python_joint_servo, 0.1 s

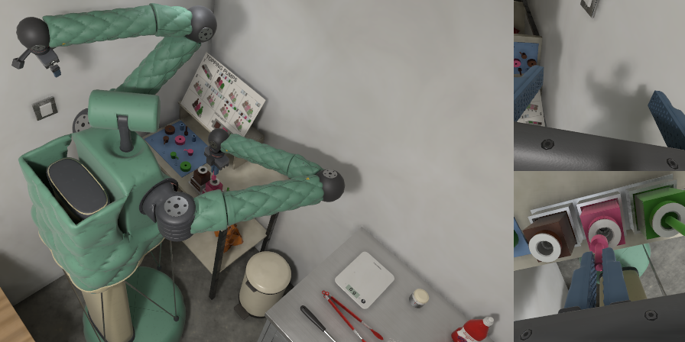R joints 95 30 -106 135 -97 77 -74, 473 -2 188, 0 1 -100, 0 -100 -1, 9. L joints 134 -14 9 137 -149 -96 -158, 7 361 749, 23 51 -83, -12 86 50, 110. Torso joints 755. Base. Camera -418 -879 1713, 52 38 -76, 72 -68 15
right.servo_j([1.656, 0.517, -1.858, 2.351, -1.699, 1.343, -1.300])
right.gripper.move(0.009)
left.servo_j([2.333, -0.241, 0.161, 2.387, -2.593, -1.671, -2.761])
left.gripper.move(0.110)
torso.move(0.755)
base.move(0.000, 0.000, 0.000)

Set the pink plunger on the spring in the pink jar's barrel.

right.servo_j([1.655, 0.534, -1.865, 2.356, -1.703, 1.346, -1.311])
right.gripper.move(0.006)
left.servo_j([2.331, -0.240, 0.164, 2.387, -2.591, -1.671, -2.761])
